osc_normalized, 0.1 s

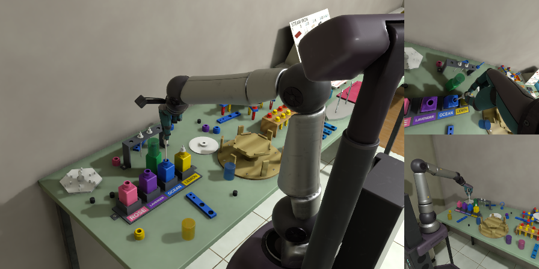R 533 -13 210, 0 0 -100, 85 -52 0, 1, tips 16 35 125, 16 57 126, 7 45 63, -10 43 56, -22 41 51. Base. Camera -188 667 880, 53 -63 -56, -74 -67 5

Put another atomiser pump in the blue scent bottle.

[0.001, 0.002, -0.086, 0.000, 0.000, 0.000, 0.99, 0.000, 0.000, 0.000, 0.000, 0.000, 0.000, 0.000, 0.000, 0.000, 0.000, 0.000, 0.000, 0.000, 0.000, 0.000, 0.000, 0.000, 0.000]
